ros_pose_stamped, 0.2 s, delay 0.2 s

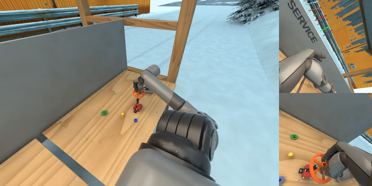R 386 -607 205, 0 0 -100, 93 -36 0, 15, tips 17 26 124, 24 58 125, 6 58 125, -14 43 56. L 533 320 628, 31 -95 10, -92 -27 30, 96, tips 17 13 122, 29 -106 123, 6 -107 125, -18 -107 121. Base. Head -62 41. Camera 90 -75 706, 36 -67 -65, -88 -47 0
right_pose: {position: {x: 0.3861, y: -0.6069, z: 0.2052}, orientation: {x: -0.824, y: -0.566, z: 0.000, w: 0.002}}
right_gripper: {position: 0.0153}
right_thumb: {thumb_x: 0.0167, thumb_y: 0.0262, thumb_z: 0.1237}
right_index: {index_x: 0.0245, index_y: 0.0577, index_z: 0.1247}
right_middle: {middle_x: 0.0056, middle_y: 0.0584, middle_z: 0.1248}
right_ring: {ring_x: -0.0135, ring_y: 0.0426, ring_z: 0.0564}
left_pose: {position: {x: 0.5330, y: 0.3196, z: 0.6282}, orientation: {x: 0.598, y: -0.308, z: 0.526, w: 0.520}}
left_gripper: {position: 0.0960}
left_thumb: {thumb_x: 0.0169, thumb_y: 0.0127, thumb_z: 0.1219}
left_index: {index_x: 0.0291, index_y: -0.1060, index_z: 0.1235}
left_middle: {middle_x: 0.0056, middle_y: -0.1069, middle_z: 0.1246}
left_ring: {ring_x: -0.0180, ring_y: -0.1070, ring_z: 0.1210}
base: {forward: 0.0000, left: 0.0000, turn_left: 0.000}
head: {pan: -1.077, tilt: 0.707}

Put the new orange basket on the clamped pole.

right_pose: {position: {x: 0.3970, y: -0.6095, z: 0.1992}, orientation: {x: -0.824, y: -0.566, z: -0.007, w: 0.001}}
right_gripper: {position: 0.0000}
right_thumb: {thumb_x: 0.0176, thumb_y: 0.0367, thumb_z: 0.1216}
right_index: {index_x: 0.0244, index_y: 0.0535, index_z: 0.1234}
right_middle: {middle_x: 0.0056, middle_y: 0.0525, middle_z: 0.1221}
right_ring: {ring_x: -0.0134, ring_y: 0.0426, ring_z: 0.0563}
left_pose: {position: {x: 0.5329, y: 0.3198, z: 0.6283}, orientation: {x: 0.598, y: -0.308, z: 0.526, w: 0.520}}
left_thumb: {thumb_x: 0.0168, thumb_y: 0.0126, thumb_z: 0.1220}
